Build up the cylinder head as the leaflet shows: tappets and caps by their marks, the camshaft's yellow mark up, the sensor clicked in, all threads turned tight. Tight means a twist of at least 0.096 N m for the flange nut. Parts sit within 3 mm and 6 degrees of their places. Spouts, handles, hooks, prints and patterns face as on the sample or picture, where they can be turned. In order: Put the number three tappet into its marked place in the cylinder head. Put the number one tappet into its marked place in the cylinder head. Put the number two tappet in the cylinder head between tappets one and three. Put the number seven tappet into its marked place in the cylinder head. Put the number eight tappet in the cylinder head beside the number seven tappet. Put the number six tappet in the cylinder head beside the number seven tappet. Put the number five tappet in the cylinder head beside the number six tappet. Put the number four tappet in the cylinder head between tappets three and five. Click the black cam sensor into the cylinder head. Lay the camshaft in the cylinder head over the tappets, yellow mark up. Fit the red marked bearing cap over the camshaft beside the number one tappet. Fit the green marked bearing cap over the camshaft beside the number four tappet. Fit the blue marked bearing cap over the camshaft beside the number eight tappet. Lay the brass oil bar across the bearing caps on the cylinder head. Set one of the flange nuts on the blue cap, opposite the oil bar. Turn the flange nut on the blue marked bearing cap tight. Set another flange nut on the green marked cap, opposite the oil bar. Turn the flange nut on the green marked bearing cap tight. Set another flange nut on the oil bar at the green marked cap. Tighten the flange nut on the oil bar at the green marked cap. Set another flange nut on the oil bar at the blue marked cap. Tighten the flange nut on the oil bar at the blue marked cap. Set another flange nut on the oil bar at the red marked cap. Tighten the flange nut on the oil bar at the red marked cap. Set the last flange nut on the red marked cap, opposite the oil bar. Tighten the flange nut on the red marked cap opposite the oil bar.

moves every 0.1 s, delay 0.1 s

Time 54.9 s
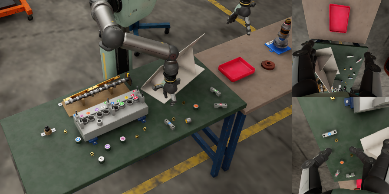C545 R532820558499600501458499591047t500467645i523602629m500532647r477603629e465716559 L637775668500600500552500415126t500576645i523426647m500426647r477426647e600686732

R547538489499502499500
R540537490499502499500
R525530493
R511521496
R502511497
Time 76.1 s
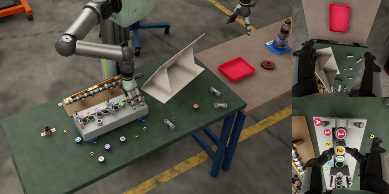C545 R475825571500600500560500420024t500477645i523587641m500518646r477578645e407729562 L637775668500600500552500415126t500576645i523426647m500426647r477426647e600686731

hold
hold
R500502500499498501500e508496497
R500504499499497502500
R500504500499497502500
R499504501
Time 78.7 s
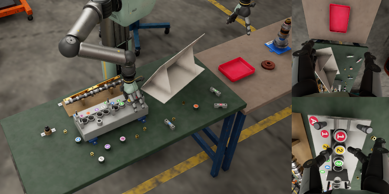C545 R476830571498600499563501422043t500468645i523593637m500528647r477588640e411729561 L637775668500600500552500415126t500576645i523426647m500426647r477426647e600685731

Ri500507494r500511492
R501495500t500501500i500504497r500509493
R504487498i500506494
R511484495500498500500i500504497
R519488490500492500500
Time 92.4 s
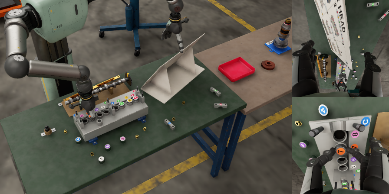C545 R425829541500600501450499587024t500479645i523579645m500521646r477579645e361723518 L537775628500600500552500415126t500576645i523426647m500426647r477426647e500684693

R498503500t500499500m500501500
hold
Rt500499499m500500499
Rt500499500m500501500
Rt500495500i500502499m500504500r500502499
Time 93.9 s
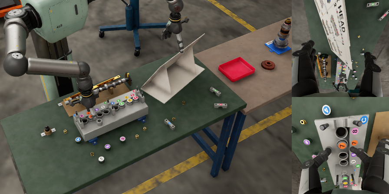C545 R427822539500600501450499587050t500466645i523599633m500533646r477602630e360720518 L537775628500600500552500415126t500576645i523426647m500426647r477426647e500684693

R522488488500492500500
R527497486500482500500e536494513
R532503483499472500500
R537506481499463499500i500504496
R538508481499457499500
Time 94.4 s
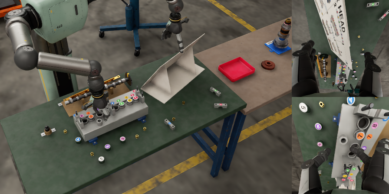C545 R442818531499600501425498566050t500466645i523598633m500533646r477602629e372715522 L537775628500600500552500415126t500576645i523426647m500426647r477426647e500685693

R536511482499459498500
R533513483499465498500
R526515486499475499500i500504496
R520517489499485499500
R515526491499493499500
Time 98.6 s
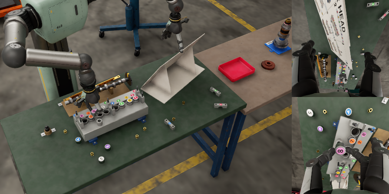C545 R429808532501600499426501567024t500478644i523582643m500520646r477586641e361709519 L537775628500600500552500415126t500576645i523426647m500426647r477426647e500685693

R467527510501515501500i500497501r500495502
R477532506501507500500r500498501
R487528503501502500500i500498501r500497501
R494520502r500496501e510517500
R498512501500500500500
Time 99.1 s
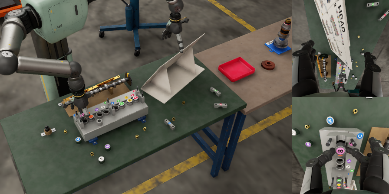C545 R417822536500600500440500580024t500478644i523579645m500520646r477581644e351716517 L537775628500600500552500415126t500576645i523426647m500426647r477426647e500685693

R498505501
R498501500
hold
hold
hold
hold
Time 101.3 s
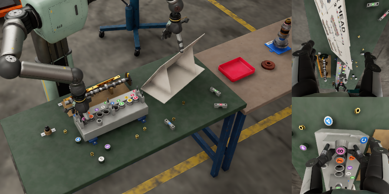C545 R417829536499600501439499579026t500478645i523578645m500521647r477577645e353722516 L537775628500600500552500415126t500576645i523426647m500426647r477426647e500685693

Rt500499500m500500499
Rt500499500i500502499m500501500r500502499
Rt500495500i500504498m500505500r500505498
Rt500490500i500514492m500510500r500514493
Rt500490500i500515491m500510500r500514492
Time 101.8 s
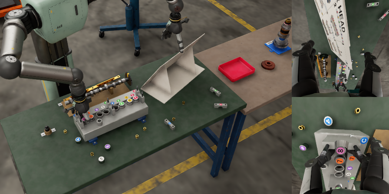C545 R417830536499600501439499579033t500475645i523580644m500525646r477581643e353722516 L537775628500600500552500415126t500576645i523426647m500426647r477426647e500685693

Ri500515490r500516490
Ri500512491m500503500r500513491
Rt500499500i500509493m500499500r500508494
R499495499t500499500i500506495m500499500r500505496
R500486498
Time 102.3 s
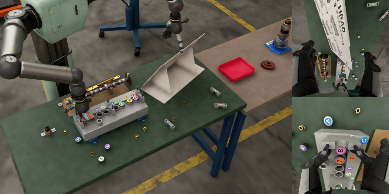C545 R417830536499600501439499579048t500466645i523600631m500532646r477600631e353722516 L537775628500600500552500415126t500576645i523426647m500426647r477426647e500685693

R504481495500502500500
R509481490500505500500i500501499
R516483484500513500500
R521485478500523500500
R526491474500533500500
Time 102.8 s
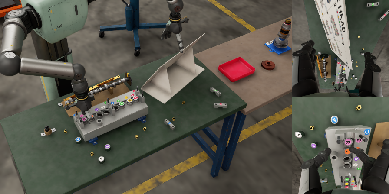C545 R423820531499600501451499587048t500466645i523602629m500532646r477603629e354718517 L537775628500600500552500415126t500576645i523426647m500426647r477426647e500685693

R529499471500541500500e535505508
R529508471500544500500
R527516473500545500500
R524524476500545500500
R522529477499545500500
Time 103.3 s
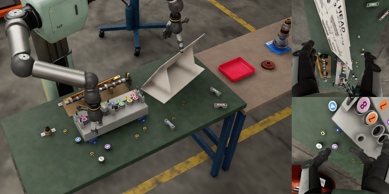C545 R439823515500600501528499596048t500466645i523602629m500532646r477603629e367722520 L537775628500600500552500415126t500576645i523426647m500426647r477426647e500684693

R518531481499539500500
R512532486499530499500
R507527491499520499500
R502521496500510499500
R499512499
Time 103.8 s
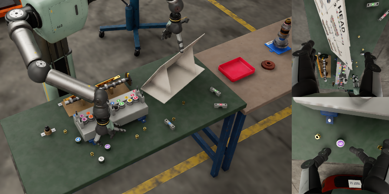C545 R448838507500600500576500565048t500466645i523602629m500532646r477603629e379736526 L537775628500600500552500415126t500576645i523426647m500426647r477426647e500684693

R497506500499500500500
R497502501499500500500
hold
hold
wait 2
R497505501500499500500t500502500m500498500
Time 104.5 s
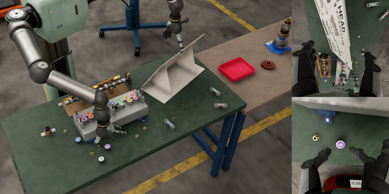C545 R448841507500600500576500564048t500466645i523602629m500532646r477603629e380738527 L537775628500600500552500415126t500576645i523426647m500426647r477426647e500684693

R497512502500497500500t500505500m500495500
R497518502
R497520501t500505500m500495500
R497513501t500505500m500495500
R497506502t500505500m500495500
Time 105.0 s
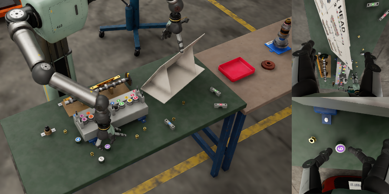C545 R448848507500600500575500567040t500470645i523602629m500528646r477603629e382742529 L537775628500600500552500415126t500576645i523426647m500426647r477426647e500684693

Rt500505500m500495500
R497500501t500505500m500495500
Rt500505500m500495500
Rt500505500m500495500
R497498501t500502499m500496499
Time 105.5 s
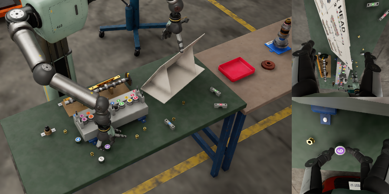C545 R448849507500600500575500567027t500476645i523602629m500521647r477603629e383743529 L537775628500600500552500415126t500576645i523426647m500426647r477426647e500684693

R497490501t500507498i500497503m500489496r500498502
R497481501t500511496i500494505m500481493r500494505
R497472501500496500500t500512495i500494505m500481492r500492506e509483501
R497465502500491500500t500514496i500494505m500481493r500493506
R497455504500482500500t500513496i500494505r500494505
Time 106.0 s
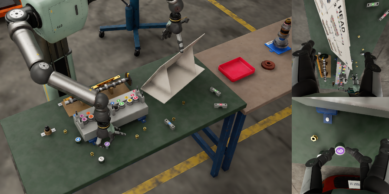C545 R448842507500600500573500568024t500478645i523598633m500519646r477597634e381738527 L537775628500600500552500415126t500576645i523426647m500426647r477426647e500684693

R494449509500472500500i500493505r500493505
R492447518500463500500i500493504e500460499
R489451528500458500500i500493504r500497502e499456501
R485464541500455500500i500493504r500501499e498465502
R482482552500455501500i500493504
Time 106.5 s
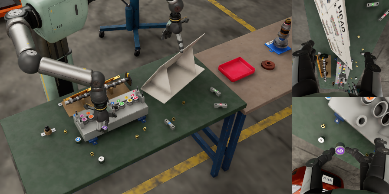C545 R446815514501600500525500597024t500478645i523588640m500519646r477586642e373717522 L537775628500600500552500415126t500576645i523426647m500426647r477426647e500684693

R481499556500457500500i500493504
R481511555500459500500i500494503
R484520545500468500500
R488526534500477500500
R492525520500487500500
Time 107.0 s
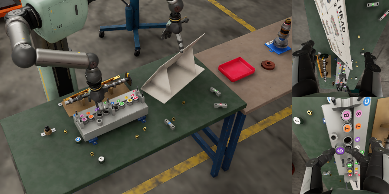C545 R437815542500600499450501587024t500478645i523579644m500519646r477584643e370712522 L537775628500600500552500415126t500576645i523426647m500426647r477426647e500684693

R496519508501495500500
R498511502
R498505500
hold
hold
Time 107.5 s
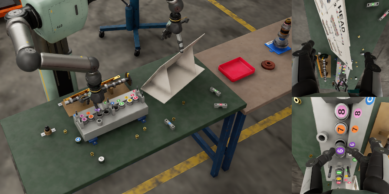C545 R436824547500600500440500580024t500478645i523579645m500519646r477584643e373717522 L537775628500600500552500415126t500576645i523426647m500426647r477426647e500684693

hold
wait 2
R498503500500498501500
R498505500501496501500
R498505500501497501500
R498504500
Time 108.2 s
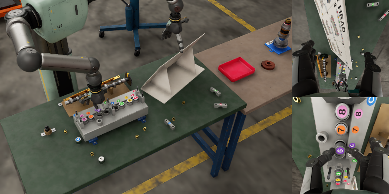C545 R436825547499600501438499578024t500478645i523579645m500519646r477584643e373718522 L537775628500600500552500415126t500576645i523426647m500426647r477426647e500684693

R498505500
R498507500
R498507500
R498506500
R498504500
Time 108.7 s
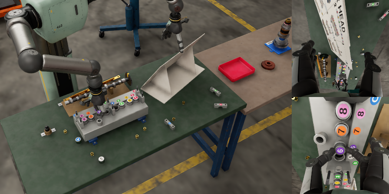C545 R436828547498600501437498578024t500478645i523579645m500519646r477584643e374720523 L537775628500600500552500415126t500576645i523426647m500426647r477426647e500684693

hold
hold
hold
R498501500t500506498m500490497r500502499
Rt500501500m500499500r500501500
Rt500499500m500501500
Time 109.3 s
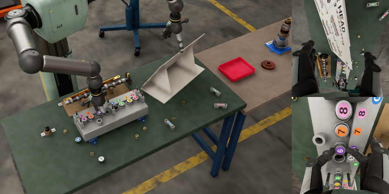C545 R436830547498600501437498578025t500478645i523579645m500520647r477584643e375720523 L537775628500600500552500415126t500576645i523426647m500426647r477426647e500684693

Rt500499500
Rt500499500m500500499r500499500
Rt500499500i500502499m500501500r500501500
Rt500495500i500506497m500505500r500503498
Rt500490500i500513492m500509500r500511493
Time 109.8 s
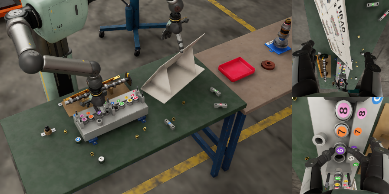C545 R436830547498600501437498578029t500476645i523579644m500522647r477584643e375720523 L537775628500600500552500415126t500576645i523426647m500426647r477426647e500684693

Rt500490500i500516491m500510500r500512492
Ri500515490r500510493
Ri500511492r500506495
Rt500499500i500507494m500501500r500505496
R498493498
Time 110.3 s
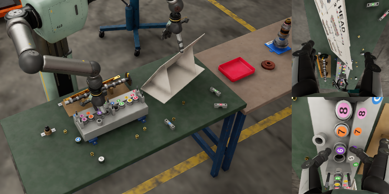C545 R436830547498600501437498578049t500466645i523599632m500532647r477596635e375720523 L537775628500600500552500415126t500576645i523426647m500426647r477426647e500684693

R499484495i500503498r500507494
R499479490500504500500r500504496
R499478485500510500500
R500478478500522500500r500501499
R501477471501535500500
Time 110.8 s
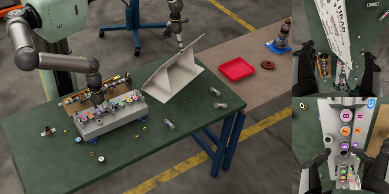C545 R436820542499600501446498584049t500466645i523603629m500532647r477602630e371716522 L537775628500600500552500415126t500576645i523426647m500426647r477426647e500684693

R502479467501544501500
R501482468501548501500e507491504
R501487468500550501500e508492504
R502491468500550501500e507502502
R501499470501550501500e511505503
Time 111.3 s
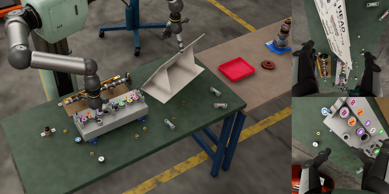C545 R438810525500600502530498595049t500466645i523603629m500532647r477603629e366712520 L537775628500600500552500415126t500576645i523426647m500426647r477426647e500685693

R500505471500549501500e516504505
R501509471500550501500e516512504
R501513473500551500500e516517504
R500517475500550500500
R500519476500550501500
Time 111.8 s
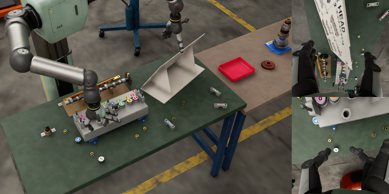C545 R439815509501600502595498531049t500466645i523603629m500532647r477603629e367716520 L537775628500600500552500415126t500576645i523426647m500426647r477426647e500685693

R500521477500550501500
R500524478500550500500
R500526478500550501500
R499528477500549501500
R498530478500544501500
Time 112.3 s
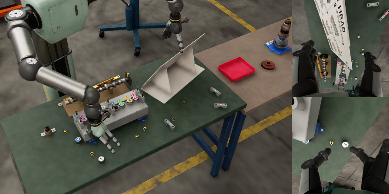C545 R441827496500600501580500440049t500466645i523602629m500532647r477603629e372730522 L537775628500600500552500415126t500576645i523426647m500426647r477426647e499685693

R497530482500537501500
R497525488499525500500
R496518495499512500500
R495511500500505500500
R496505502
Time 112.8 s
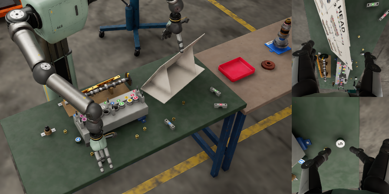C545 R441840488499600501542501409049t500466645i523602629m500532647r477603629e383741528 L537775628500600500552500415126t500576645i523426647m500426647r477426647e499685693

R495502503
hold
hold
hold
hold
R495505506499499500500t500503500m500497500
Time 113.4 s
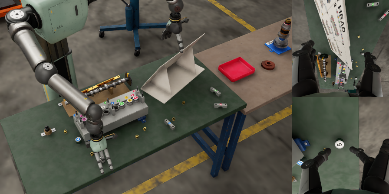C545 R441841487500600501541501409049t500466645i523602629m500532647r477603629e385743530 L537775628500600500552500415126t500576645i523426647m500426647r477426647e499685693

R495511507t500505500m500495500
R493518507t500505500m500495500
R494519506t500505500m500495500e527515523
R494513505t500505500m500495500e526512522
R495504504500499500500t500505500m500495500e520506517
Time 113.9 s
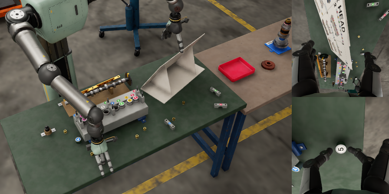C545 R441849488499600500542500409038t500471645i523602629m500527647r477603629e387747533 L537775628500600500552500415126t500576645i523426647m500426647r477426647e500684693

Rt500505500m500495500
R494498506500500500500t500505500m500495500
Rt500505500m500495500
R493499505t500505500m500498500
Rt500504499i500499501m500493498r500499501
